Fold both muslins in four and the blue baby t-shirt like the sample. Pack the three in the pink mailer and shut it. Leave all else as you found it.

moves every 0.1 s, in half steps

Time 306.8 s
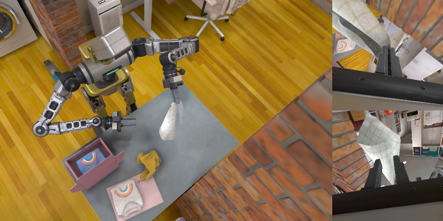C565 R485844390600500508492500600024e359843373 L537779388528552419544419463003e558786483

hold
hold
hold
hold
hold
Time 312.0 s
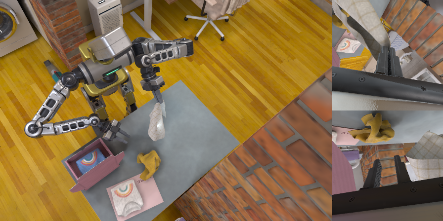C565 R475850363580552470533504594027e361817362 L516782389542568440569433472003e546769465

R476508500502492528500 L464512501505488507500e473472484
R476508502502492528500 L464512501505488505500e471472484
R476506504502494528500 L466514501505488505500e470468490
R475506506502494526503 L468514501503488508500e471470492
R477506509502492526500 L474516500503488508500e476480487
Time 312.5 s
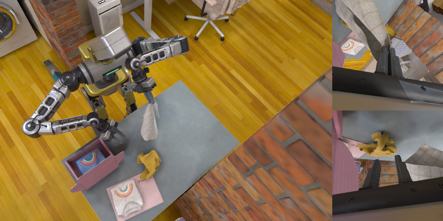C565 R468852363565572476525510596030e362811361 L506786390544573448576439478003e538761462

R479506509502492528500 L478518501505488507500e479490483
R483506511502492528500 L484520500505488507500e484492484
R486506512502492528500 L492520499505488505500e487492492
R488504514502490528500 L500522502505492507500e497492505
R490504516504490528500 L511528504503498510500e512504512
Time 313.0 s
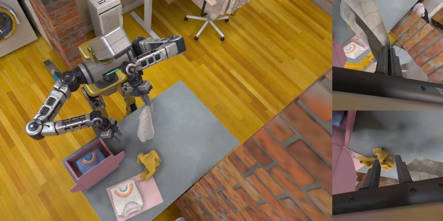C565 R463853367546587483513513598030e368807358 L503792390544578456581444483003e534758459

R490504516506488525500 L524534509501500510500
R490504518506488525500 L532538511501498508500
R490502516506488525500 L538540513503498508500
R492502517506488525500 L543544514503498510500
R496502515506488525500 L545546516503500510500
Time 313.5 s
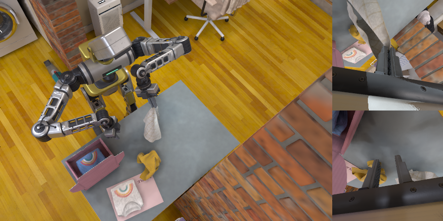C565 R461854371525596492500509600030e378804354 L511802393538583459586452483003e543765465

R498502512506488525500 L545546516503500508500
R499500510502492516500 L545550516503498508500
R503500508 L545552516501498510500
R505500509 L547554517501498510500
R508500511 L551556519503498510500
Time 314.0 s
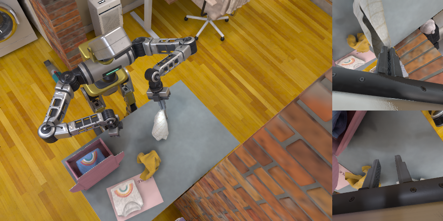C565 R461854374514599495493506600030e385803353 L524816397531586461590460483003e553776474

R510498513 L553558518503498510500
R512498512 L555558518503498510500
R514498512 L553558518503498510500
R514500510 L553558518501498510500
R514500510 L551556519501498510500
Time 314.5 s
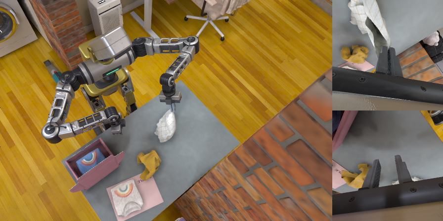C565 R465854377514599495493506600030e390803353 L539832402524590464594469484003e559789486

R514500512 L551554519503498508500
R518502512 L549554517503500508500
R520502509 L549554517501500508500
R520502509 L549552519501498508500
R520502511 L549552519503498508500
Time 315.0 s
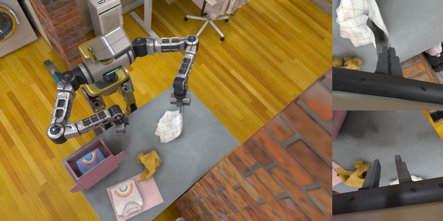C565 R469854380514599495493506600030e396803352 L552847407517593466596477484003e561798496

R522504511 L549552517503498508500
R524506509 L549552517501498508500
R526506508 L549550517501498508500
R524504511 L547546517503498508500
R513502506 L528528512
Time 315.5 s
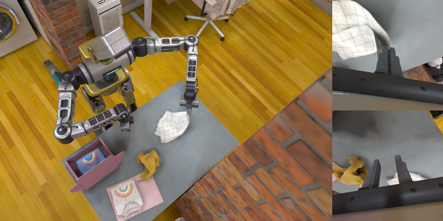C565 R476855383514599495493506600030e404803353 L566861412510594469598485485003e560803501

R504502501 L509510505
hold
hold
R519508507500488502503
R539516514501476504500e546502507
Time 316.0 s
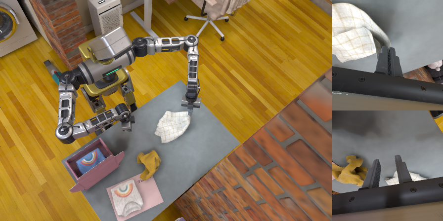C565 R478856383514599495490506599030e406804353 L567862412510595469598485485003e560804501

R545522520499470504500e554504510
R545520520499470504500e550506511
R545520518499472504500e553506514
R547520517499472504500 Le500496498
R547518517501472504500
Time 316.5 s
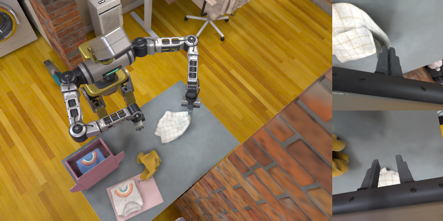C565 R490862388510599498463506593033e421805356 L567862412510595469598485485003e560803501

R545520518501472504500
R543522518499470504500
R545520518498470502500
R547518517498472502500
R545520518499472504500
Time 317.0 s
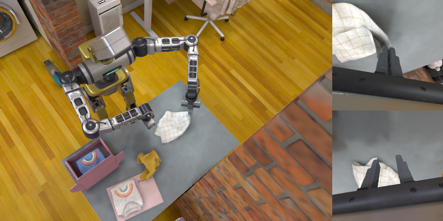C565 R503867393506600500439504579033e434808363 L567862412510595469598485485003e560803501

R545520518499472504500
R545520518498472502500
R545520516498472502500
R545520518501472504500
R545520518501470504500
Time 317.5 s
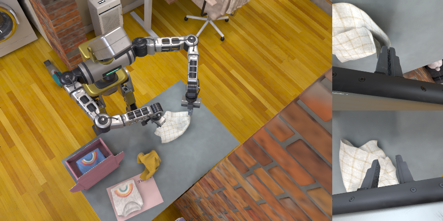C565 R515873398502600501420501560033e447812373 L567862412510595469598485485003e560803501

R543518516498472502500
R526512510498484502500
hold
hold
R500498498500500498500
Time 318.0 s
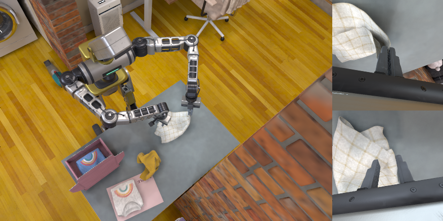C565 R521876400499600500412499548033e453813379 L567862412510595469598485485003e560803501

hold
R502502500
R500516500
R500532500
R500534500
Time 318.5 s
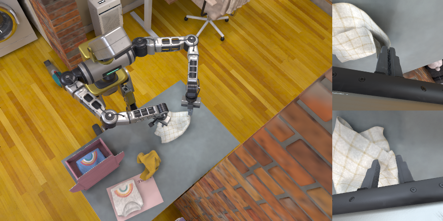C565 R521879400500600500412500548033e453815379 L567862412510595469598485485003e560803501

R500528502
R500522500
R500516500
R500512500e502498502
R500508500
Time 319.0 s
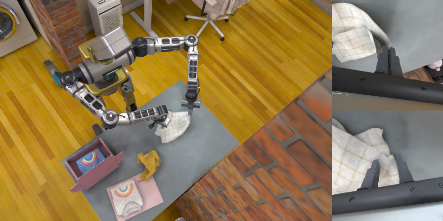C565 R521885400500600500412500548033e453818380 L567862412510595469598485485003e560803501

R500504500
hold
hold
hold
R500500500500500500494
R502500500500500500489
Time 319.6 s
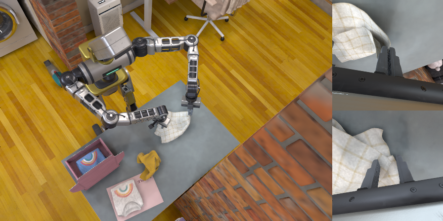C565 R521885400500600500412500548031e453818380 L567862412510595469598485485003e560803501

R504500497
R502500498500500500493
R502500500
R502500500500500500495
R504500499
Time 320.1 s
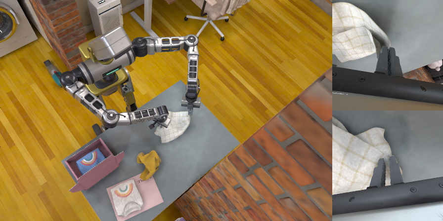C565 R522885400500600500412500548010e453818381 L567862412510595469598485485003e560803501

R502500498500500500497
R502500498
R502500498500500500495
R504500497
hold
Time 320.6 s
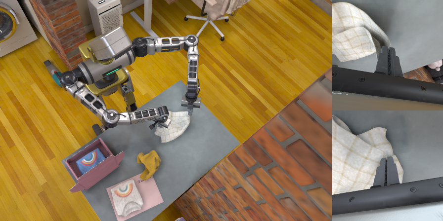C565 R523885399500600500412500548002e454818381 L567862412510595469598485485003e560803501

hold
hold
hold
R493464497507506495500 L500478502497510505500
R487430494515510492500 L503456506495518507500
R482418490517512489500 L501450508495520507500
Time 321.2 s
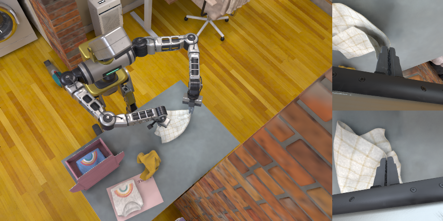C565 R521876398505600507415500552002e450815376 L567856413504594466597487477003e560802503

R483426492517512489500 L499458508495522509500
R485434492513514492500 L497466509497524509500
R483442492511514492500e469472470 L495472507497526507500
R483448492509514493500e468476472 L495474507497526507500
R481452493509514493500 L493478509499526506500
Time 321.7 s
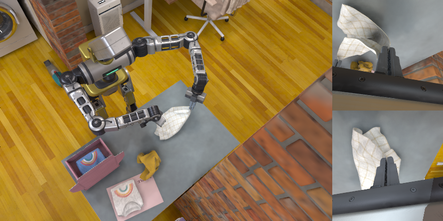C565 R516859396515598516422501563002e440809367 L566847415489593464589493455003e560802506

R483456494509514493500 L491480509499528506500
R483458494509514493500 L492482511497528507500
R483458492507514493500 L490484512497526507500e499492504
R481458493507514493500 L490484514499526506500
R481460495509514493500 L488482514499528506500
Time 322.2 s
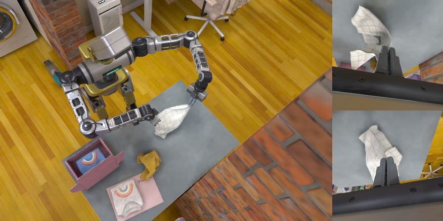C565 R511847394524595521431502573002e431806361 L563842419475591467575497434003e559801506

R481462495509514493500 L486482516499528508500
R479460495509514493500 L484480516499528506500
R477456495509514493500 L484478516499526506500
R477454495507514493500 L483474519497526507500
R477452497507514493500 L481470521497524507500
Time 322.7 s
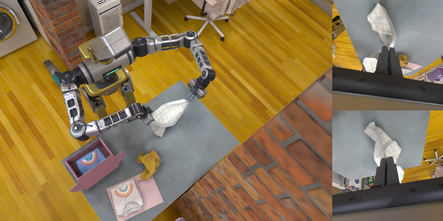C565 R505835393534591524442500581002e421804357 L559836423461588473556499417003e559800506

R474448502507506493500 L478466528497512507500
R468446505507496493500e462482489 L472460530497498507500
R463444510507492493500 L463450536497490507500
R460442516507494491500 L454444543497490507500
R457440521507494491500 L448438548497490505500
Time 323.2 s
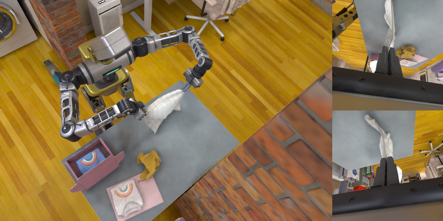C565 R495820396541586531440500580002e412799354 L549823433458585469559500419003e557800515

R455440521505492493500 L447436550497490505500
R460450518503494495500 L454446543499492504500
R470462517504496497500 L463458534499494504500
R476468514504496497500 L468464529499496504500
R477470511503496495500 L472466526499496504500
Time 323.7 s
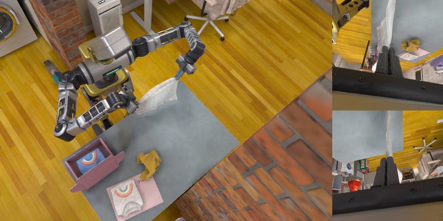C565 R486808401543583536436500577002e405796353 L538810444457583464564500423003e553801525

R485482508 L482478517
R494494503502500500500
hold
hold
hold
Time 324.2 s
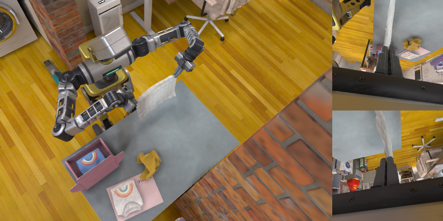C565 R485807401543582537435500576002e404796353 L537808445457583464565500424003e552801526

hold
hold
hold
hold
hold
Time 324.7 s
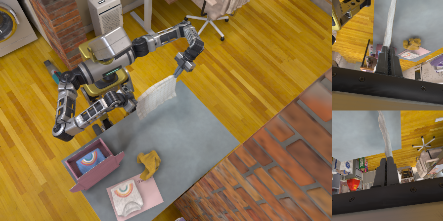C565 R485807401543582537435500576002e404796353 L537808445457583464565500424003e552801526

hold
hold
hold
hold
hold
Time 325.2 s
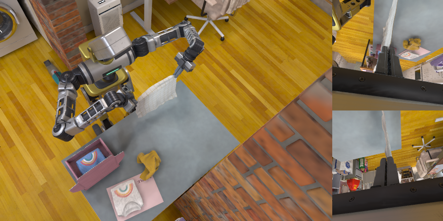C565 R485807401543582537435500576002e404796353 L537808445457583464565500424003e552801526

hold
hold
hold
hold
hold
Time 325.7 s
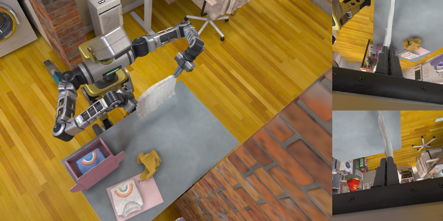C565 R485807401543582537435500576002e404796353 L537808445457583464565500424003e552801526

hold
hold
hold
hold
hold
